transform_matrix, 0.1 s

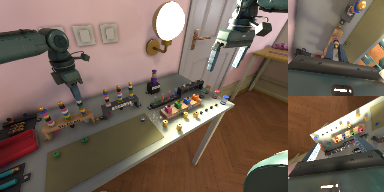R 439 -445 1032, 0 0 -100, 0 100 0, 110. L 563 115 923, 1 -1 -100, -88 -47 0, 15. Base. Camera 113 -26 1208, 77 -24 -59, -30 -96 0
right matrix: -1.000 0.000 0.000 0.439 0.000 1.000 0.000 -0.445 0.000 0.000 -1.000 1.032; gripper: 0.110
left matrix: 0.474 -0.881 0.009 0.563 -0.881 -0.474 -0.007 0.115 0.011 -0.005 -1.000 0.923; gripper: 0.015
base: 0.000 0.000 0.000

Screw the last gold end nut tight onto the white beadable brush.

left matrix: 0.013 -1.000 0.007 0.563 -1.000 -0.013 -0.007 0.116 0.007 -0.007 -1.000 0.922; gripper: 0.000
